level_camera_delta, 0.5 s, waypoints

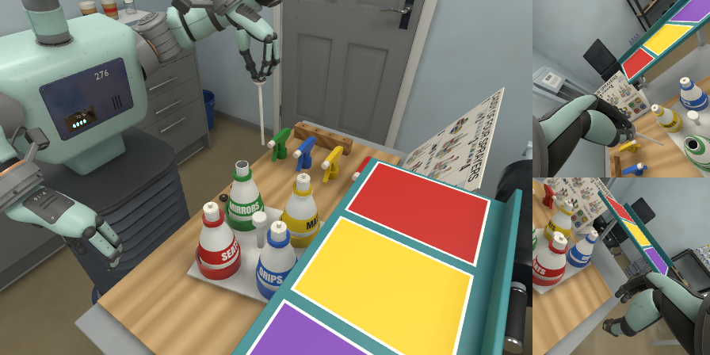R -234 353 255, 0 100 0, 94 0 -34, 38, tips 13 14 105, 20 64 105, 5 65 106. L -19 238 567, 0 100 1, -94 0 33, 1, tips 13 -33 105, 20 -46 105, 6 -47 105. Base. Camera 607, -1 66 76, 100 2 0

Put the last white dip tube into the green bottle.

R500500499500500500501t500500500i500500500m500500500 L458510460499500500499t500497499i500502500m500501500 B500500500
